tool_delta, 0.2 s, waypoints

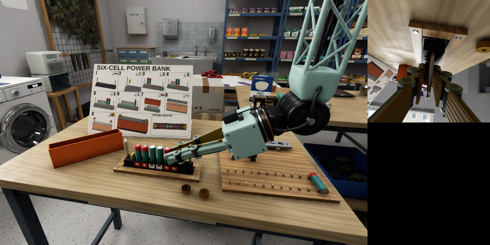R -25 304 471, -87 46 17, -18 1 -98, 16. Base. Camera 363, 0 40 92, 100 -1 0

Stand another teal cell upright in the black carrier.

R501500501500500500512 B500500500
